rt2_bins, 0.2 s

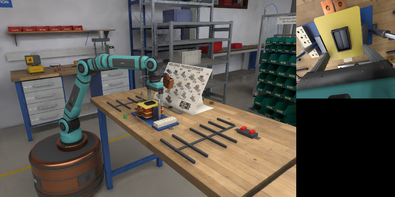R 759 -502 95, 0 0 -100, -49 87 0, 104. Base. Camera 654 -1663 495, 5 95 -31, 100 -7 -3

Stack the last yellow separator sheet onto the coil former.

0 128 128 127 128 128 128 39 128 128 128
